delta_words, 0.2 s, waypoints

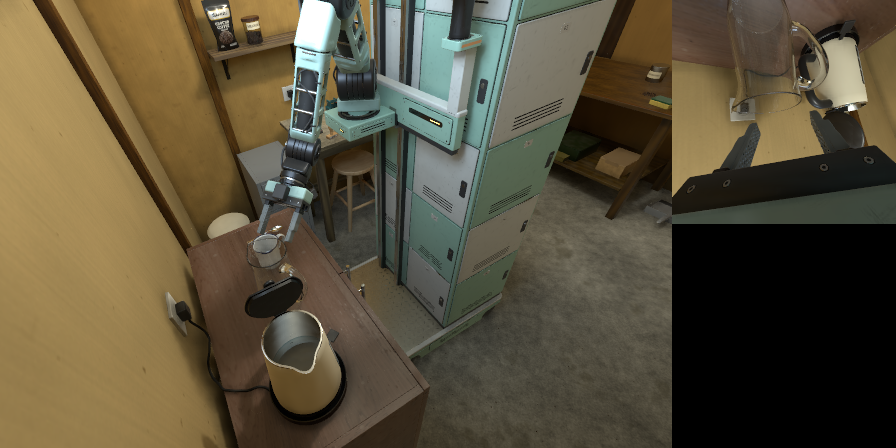R -202 525 572, -36 59 -73, 90 3 -42, 70. Camera 777, -7 66 74, 99 10 0

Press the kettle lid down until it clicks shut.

R left 1 up 18 near 50 tipaway 7 ccw 4 tipright 3 close 40
